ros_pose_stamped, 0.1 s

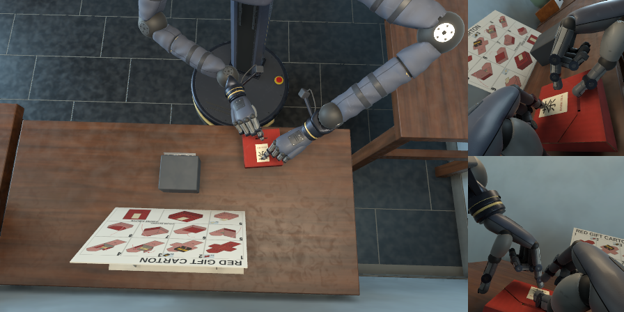R 447 212 73, 47 69 -55, 62 18 76, 5, tips 16 32 124, 16 62 125, 7 43 74, -10 41 66, -21 39 59. L 471 280 48, 16 -14 -98, -73 65 -21, 63, tips 14 7 124, 14 -98 126, 7 -44 74, -10 -40 66, -22 -39 60. Camera 777 234 1075, -23 -8 -97, -33 94 0
right_pose: {position: {x: 0.4467, y: 0.2124, z: 0.0727}, orientation: {x: 0.429, y: 0.768, z: 0.474, w: 0.042}}
right_gripper: {position: 0.0055}
right_thumb: {thumb_x: 0.0156, thumb_y: 0.0321, thumb_z: 0.1237}
right_index: {index_x: 0.0156, index_y: 0.0619, index_z: 0.1251}
right_middle: {middle_x: 0.0066, middle_y: 0.0433, middle_z: 0.0741}
right_ring: {ring_x: -0.0102, ring_y: 0.0407, ring_z: 0.0656}
right_little: {little_x: -0.0212, little_y: 0.0395, little_z: 0.0593}
left_pose: {position: {x: 0.4708, y: 0.2796, z: 0.0477}, orientation: {x: -0.408, y: 0.907, z: -0.095, w: 0.043}}
left_gripper: {position: 0.0634}
left_thumb: {thumb_x: 0.0145, thumb_y: 0.0074, thumb_z: 0.1243}
left_index: {index_x: 0.0143, index_y: -0.0984, index_z: 0.1258}
left_middle: {middle_x: 0.0066, middle_y: -0.0436, middle_z: 0.0744}
left_ring: {ring_x: -0.0100, ring_y: -0.0402, ring_z: 0.0659}
left_little: {little_x: -0.0216, little_y: -0.0392, little_z: 0.0597}

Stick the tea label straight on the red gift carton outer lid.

right_pose: {position: {x: 0.4227, y: 0.1998, z: 0.0686}, orientation: {x: 0.429, y: 0.767, z: 0.475, w: 0.042}}
right_gripper: {position: 0.0059}
right_thumb: {thumb_x: 0.0154, thumb_y: 0.0322, thumb_z: 0.1238}
right_index: {index_x: 0.0160, index_y: 0.0610, index_z: 0.1251}
right_middle: {middle_x: 0.0065, middle_y: 0.0426, middle_z: 0.0735}
right_ring: {ring_x: -0.0103, ring_y: 0.0407, ring_z: 0.0655}
right_little: {little_x: -0.0208, little_y: 0.0395, little_z: 0.0594}
left_pose: {position: {x: 0.4609, y: 0.2720, z: 0.0486}, orientation: {x: -0.408, y: 0.907, z: -0.095, w: 0.043}}
left_thumb: {thumb_x: 0.0146, thumb_y: 0.0073, thumb_z: 0.1243}
left_index: {index_x: 0.0146, index_y: -0.1013, index_z: 0.1249}
left_middle: {middle_x: 0.0066, middle_y: -0.0436, middle_z: 0.0737}
left_ring: {ring_x: -0.0100, ring_y: -0.0402, ring_z: 0.0657}
left_little: {little_x: -0.0215, little_y: -0.0393, little_z: 0.0590}
